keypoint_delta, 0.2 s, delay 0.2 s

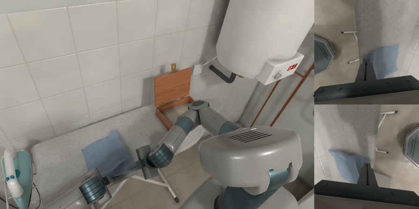R -36 917 509, -42 87 28, 37 44 -82, 3. L -165 917 431, -5 86 50, -56 -44 70, 4. Base. Camera 1827, 6 70 71, 100 -8 0

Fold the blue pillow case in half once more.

R491483515501502497497498505 L491482515496498504501502498 B500500500
